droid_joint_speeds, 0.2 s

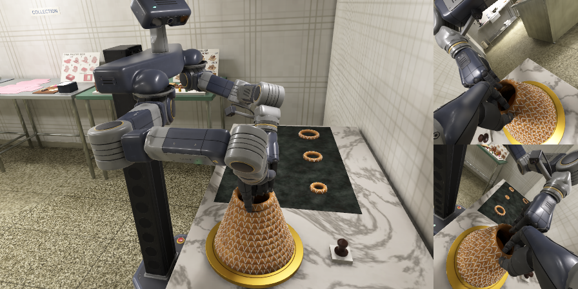R joints 81 94 -85 66 129 -101 -95, 399 -452 183, 0 0 -100, 7 100 0, 1, tips 15 36 124, 16 60 125, 7 44 65, -10 41 58, -22 41 53. L joints -40 88 -58 29 78 -70 -30, 406 -356 183, 0 0 -100, 7 100 0, 1, tips 15 -36 125, 16 -59 126, 6 -44 65, -10 -41 59, -21 -41 53. Torso joints 578. Base. Camera 461 -1017 617, -21 88 -43, 98 21 -5

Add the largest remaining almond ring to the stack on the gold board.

[0.00, -0.02, -0.01, 0.00, -0.02, 0.02, -0.01, 1.00, 0.000, 0.000, 0.000, 0.000, 0.000, 0.000, 0.000, 0.000, 0.000, 0.000, 0.000, 0.000, 0.000, 0.000, 0.000, 0.01, -0.03, 0.00, 0.01, -0.01, 0.02, -0.01, 1.00, 0.000, 0.000, 0.000, 0.000, 0.000, 0.000, 0.000, 0.000, 0.000, 0.000, 0.000, 0.000, 0.000, 0.000, 0.000, 0.000, 0.000, 0.000, 0.00]
